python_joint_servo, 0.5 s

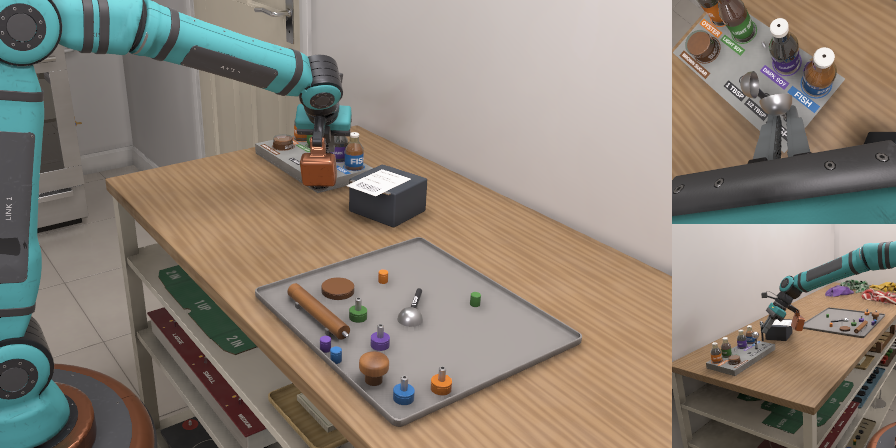R joints -12 6 106 39 51 105, 740 254 98, 25 55 -80, 91 -41 0, 8. Base. Camera 275 -1255 680, 28 86 -44, 95 -30 0
arm.servo_j([-0.206, 0.110, 1.851, 0.685, 0.884, 1.829])
arm.gripper.move(0.008)
base.move(0.000, 0.000, 0.000)

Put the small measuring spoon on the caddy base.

arm.servo_j([-0.207, 0.119, 1.868, 0.699, 0.864, 1.810])
arm.gripper.move(0.000)
